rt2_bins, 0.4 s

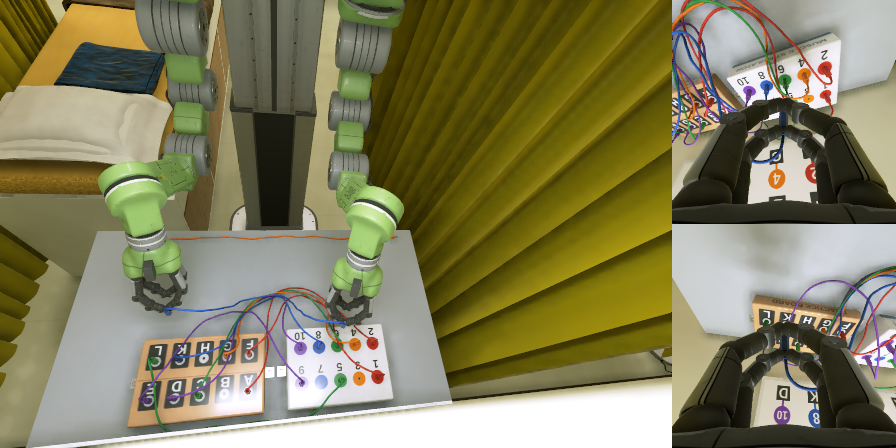R 563 -216 176, 39 0 -92, -16 98 -7, 0, tips 18 -4 145, 18 5 146, -18 8 147, -18 -7 147. L 618 150 203, 36 -5 -93, 31 95 7, 0, tips 18 3 145, 18 -6 146, -18 -8 147, -18 8 147. Base. Camera 795 4 851, -51 19 -84, 10 98 16

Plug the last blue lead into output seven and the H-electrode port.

0 175 163 131 140 117 116 255 128 130 125 128 126 124 128 126 124 128 130 124 186 105 127 114 121 137 255 128 127 126 128 130 124 128 130 124 128 126 124 128 128 128
